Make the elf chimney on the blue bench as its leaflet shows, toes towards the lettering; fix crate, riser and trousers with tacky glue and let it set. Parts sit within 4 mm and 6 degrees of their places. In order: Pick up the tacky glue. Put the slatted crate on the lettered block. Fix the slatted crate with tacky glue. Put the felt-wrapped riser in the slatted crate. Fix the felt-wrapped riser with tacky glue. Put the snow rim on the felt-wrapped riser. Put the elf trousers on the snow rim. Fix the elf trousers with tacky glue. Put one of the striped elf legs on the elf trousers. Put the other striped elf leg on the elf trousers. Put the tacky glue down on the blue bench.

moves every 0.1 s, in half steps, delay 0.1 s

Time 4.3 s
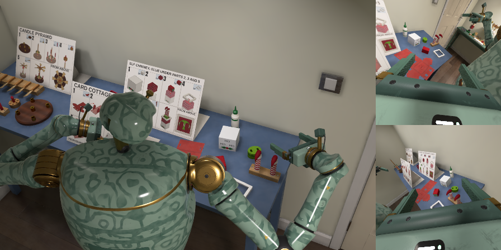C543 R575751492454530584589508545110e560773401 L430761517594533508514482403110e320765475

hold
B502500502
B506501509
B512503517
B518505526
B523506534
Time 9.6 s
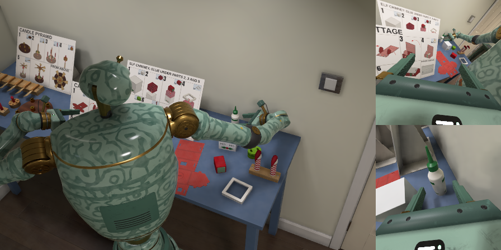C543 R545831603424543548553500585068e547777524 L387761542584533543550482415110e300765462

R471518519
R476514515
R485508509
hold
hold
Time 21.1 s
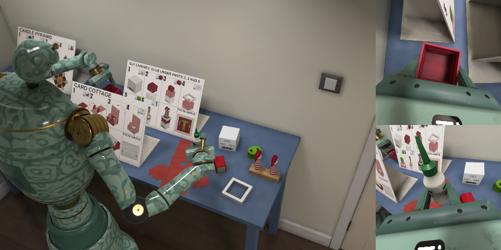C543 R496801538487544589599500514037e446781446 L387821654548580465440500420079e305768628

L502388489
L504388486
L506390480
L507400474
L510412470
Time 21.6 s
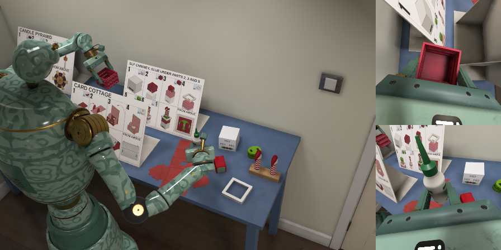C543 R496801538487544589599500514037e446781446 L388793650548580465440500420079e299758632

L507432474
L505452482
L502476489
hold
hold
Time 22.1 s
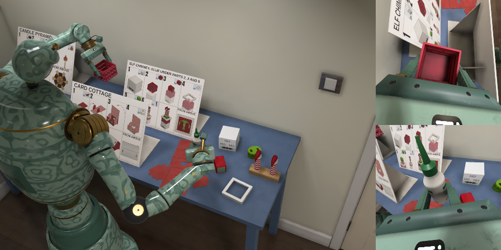C543 R496801538488544589599500514037e446781446 L389780645548580464440500420079e299752634

hold
B500499499
B500496499
B500491500
L501498498 B500485500
B500479499
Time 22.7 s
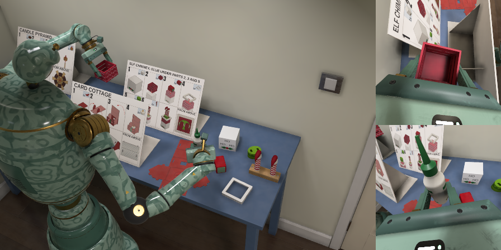C543 R497801537488544589599500514037e447781445 L390780644548580464440500420079e300752633

B500474498
B499470498
B499465499
B499461499
B500457498
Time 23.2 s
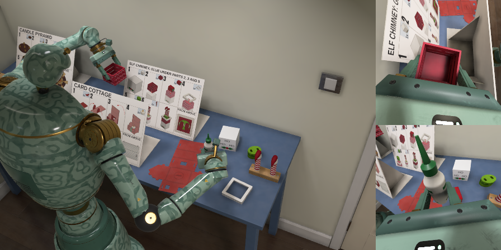C543 R509801529488544589599500513037e459781436 L403780636548580464439500420079e313752626

B500454497
B499450497
B499448498
B499446498
B499444497
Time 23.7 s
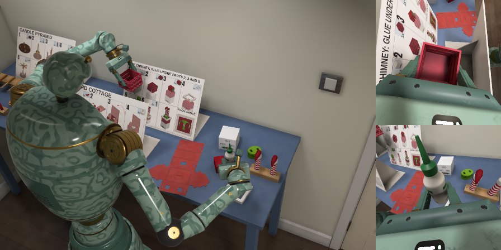C543 R530801514489544589599500512037e479781422 L424780622547580463439500421079e334752613

B499442497
B499441497
B499441497
B499441497
B499442497
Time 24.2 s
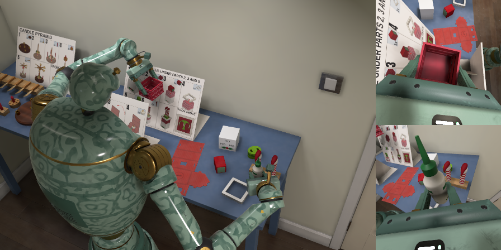C543 R555801496490544589599500511037e503781404 L451780605547580463438500422079e360752596

B499444497
B499445498
B499447498
B499450498
B500454497
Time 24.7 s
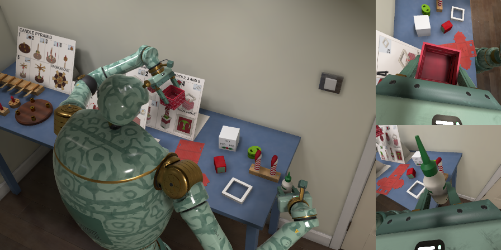C543 R579801478490544589599500511037e526781387 L476780588547580462437500422079e385752580

B500457498
B499460498
B499465498
B500470498
B500474499
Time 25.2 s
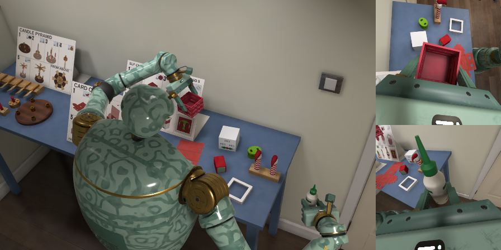C543 R596801465491544589600500510037e543781374 L493780576546580462437500423079e404752568

B500479499
B500484499
B500490500
hold
hold
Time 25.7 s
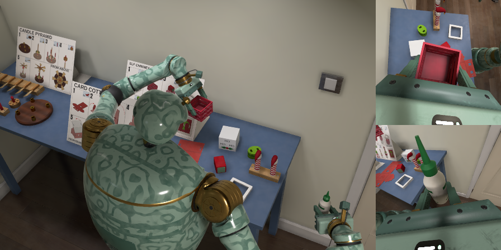C543 R606801458491544589600500509037e551781368 L504780569546580462436500423079e413752562

hold
hold
hold
hold
Le492478505
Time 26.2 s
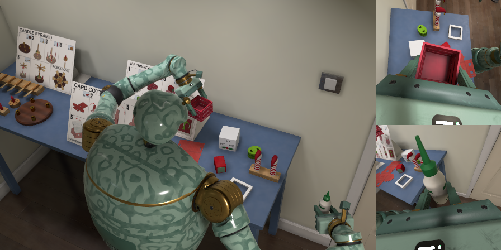C543 R606801458491544589600500510037e551781368 L503780569546580462437500423079e413752562

Le487460509
Le487454509
Le490456505
L499496502e492456505
Le493456503
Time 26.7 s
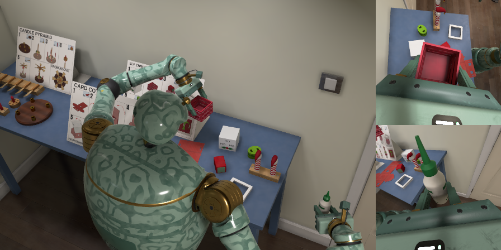C543 R606801458491544589600500510037e551781368 L503780569546580462436500423079e411743564

hold
hold
L498500499
hold
hold
Re505488492
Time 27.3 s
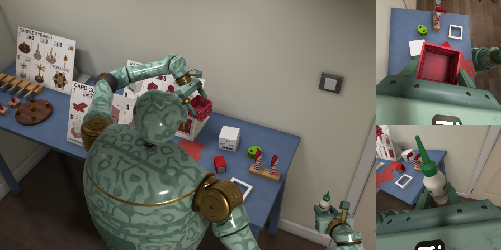C543 R606801458491544589600500509037e551781368 L503780569546580462436500423079e410738564

Re515462476
Re525442469
R500498500e528434468
R499498502e529434474
R497496505e528438482
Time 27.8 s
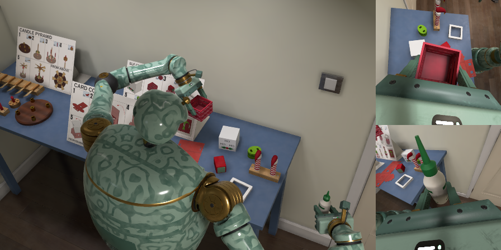C543 R606801458492544589600500509037e556771362 L503780569546580462436500423079e410738564

R492488523502504508500e525456495
R484476547504510517500e524476506
R479468562504514524500
R477466569505514525500
R480470556505512522500
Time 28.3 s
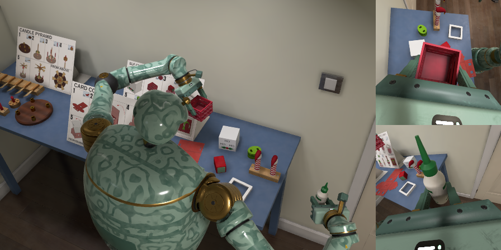C543 R603797466492542590599510503037e563761361 L503780569546580462436500423079e410738564

R486476541504512519500
R490486522501518536500
R497494508497526560500
R500498500496530573500
R500498500494532575500
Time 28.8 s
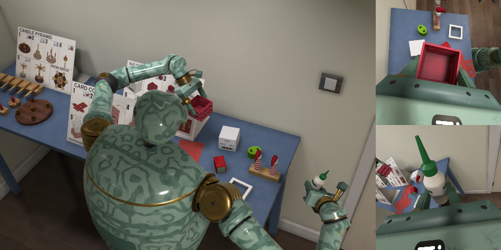C543 R600793476494539592593535491037e568757364 L503780569546580462436500423079e410738564

R497498501494532575500
R498498503496530573500
R495492523498522558500
R490486548502512537500
R486484562505506525500
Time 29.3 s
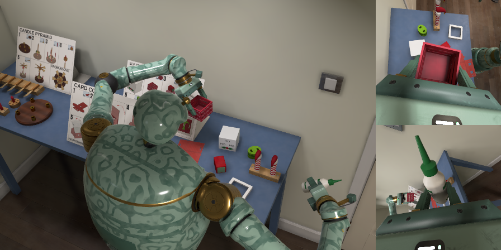C543 R600792477493538592542585468037e571752365 L503780569546580462436500423079e410738564

R487484561505506522500
R487484556503506521500e537476543
R490484553504506519500
R491484554504506519500
R489484557505504522500
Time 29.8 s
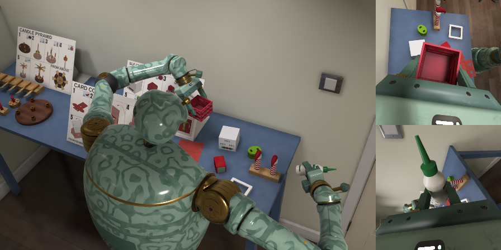C543 R597789493491533594521593469037e581747376 L503780569546580462436500423079e410738564

R488484563504506524500
R485480578506508528500
R481476592507508533500
R479474598508508536500
R480474601508508536500
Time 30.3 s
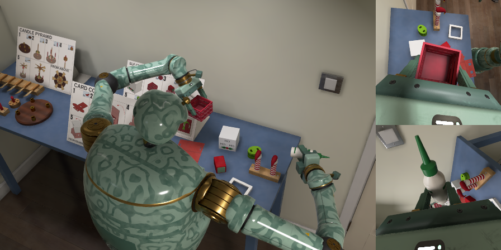C543 R593784512489526596496596473037e586754389 L503780569546580462436500423079e410738564

R480472601508508536500
R479472598508508536500
R479474598508508536500
R479474598508508536500
R481474600506508535500
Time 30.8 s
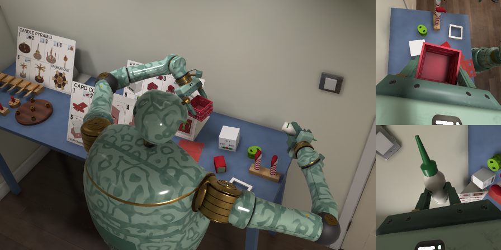C543 R589778538489516598462591481037e590758412 L503780569546580462436500423079e410738564

R479474598506510535500
R475478594508510536500
R468486586508508536500
R459496578508508536500
R450504570508510536500
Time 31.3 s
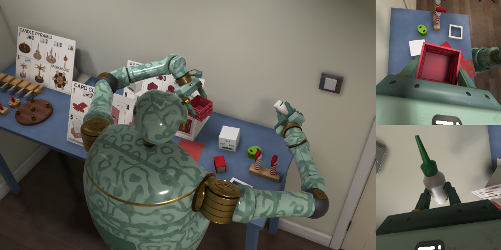C543 R583773562492507599433574490037e587761435 L503780569546580462436500423079e410738564

R438516560508510536500
R430524550508508536500
R421534542508508536500
R415540536508508536500e430568538
R413542532508508536500e420570536
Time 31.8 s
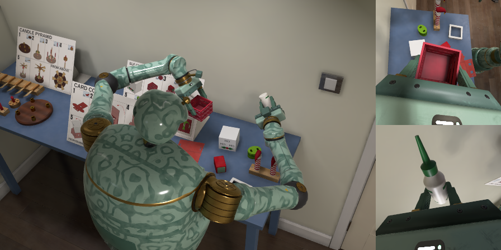C543 R568778577499499600412548500037e575773450 L503780569546580462436500423079e410738564

R413542532507508538500e405572534
R413544532507510538500e387570532
R415544528506510535500
R423540527505508532500
R435534523504506527500e392530523 L497508498500502500500
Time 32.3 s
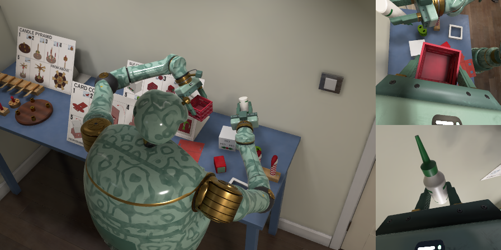C543 R546789586508494600402517509037e549790459 L503780569546580462436500423079e410738564

R450526515503504521500e421514518 L485532493500510500500
R467516510503502514500 L474560488500518500500
R483508504 L465582484500526500500
L462592485500528500500
L462588485500526500500
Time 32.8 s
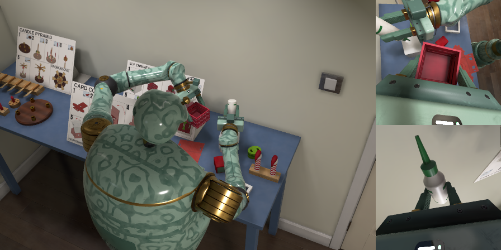C543 R535794590512493599401500513037e531794463 L499791568541580457428500431079e409742564

L468572487500522500500
L482540491
L495512497500504500500
hold
hold
